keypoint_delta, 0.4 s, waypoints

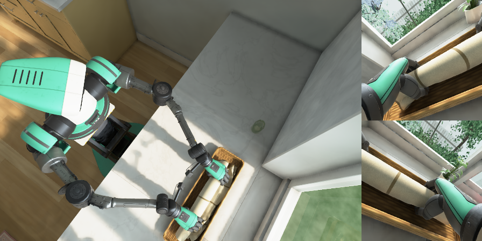R 37 1138 -44, 21 98 -3, 80 -19 -57, 38, tips 16 22 124, 21 75 125, 4 75 125, -13 76 122, -27 71 109. L 152 1135 122, 12 97 -20, -83 21 52, 42, tips 14 -19 124, 21 -76 126, 4 -75 125, -12 -78 121, -28 -71 109. Base. Camera 2082, -2 93 36, 100 2 0

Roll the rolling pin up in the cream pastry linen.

R498478501511496492487502509t501524493i499484497m500494499r500497500l500500500 L498478503512496491487502508t503474494i499516497m500508498r500503500l500499500
